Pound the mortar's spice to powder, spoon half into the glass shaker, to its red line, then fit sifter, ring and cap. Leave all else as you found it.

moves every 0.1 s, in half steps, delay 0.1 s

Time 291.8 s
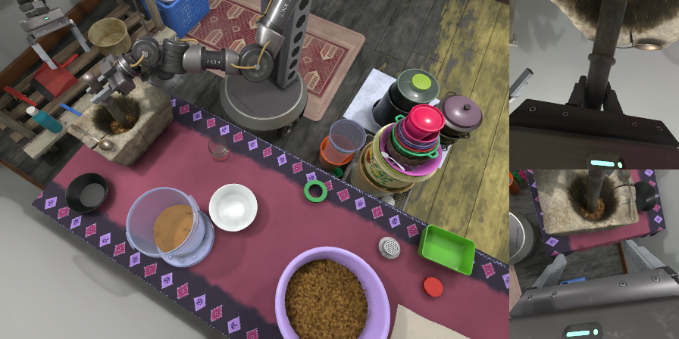C569 R354668405527585455449473418110e404627478 L377663367419536454549500413029e500660398

L521506472
L492680531
L482662565
L494450553
L513286517e453440473
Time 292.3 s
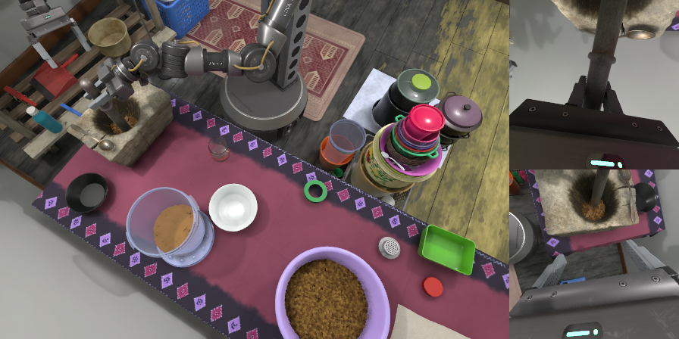C569 R355667405527585455449473418110e404627478 L379667364418535454549501413029e501662399

L519324507
L515514517
L495698528
L490668532
L492446523
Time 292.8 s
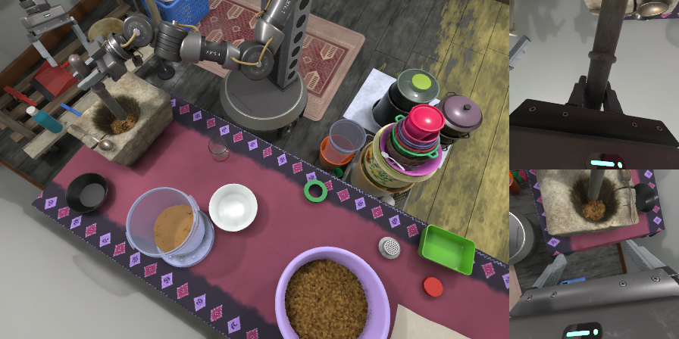C569 R355666406527585455449473418110e404627478 L379655368418534454549501413029e500659397

L495286512
L503312512e448440483
hold
hold
L501496496
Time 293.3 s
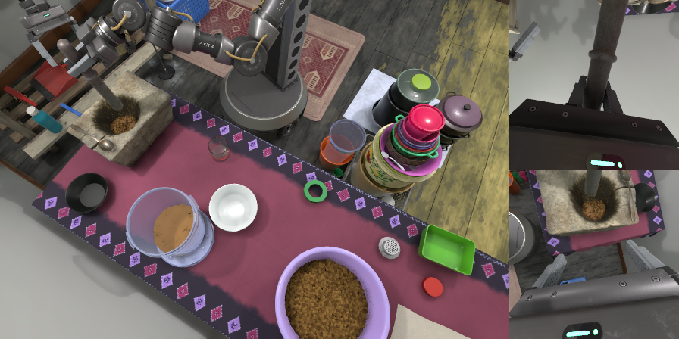C569 R355666406527585455449472418110e404627478 L378639371419535454550500413029e494654397

hold
L506486509
L499488504
L462496467
L433524435
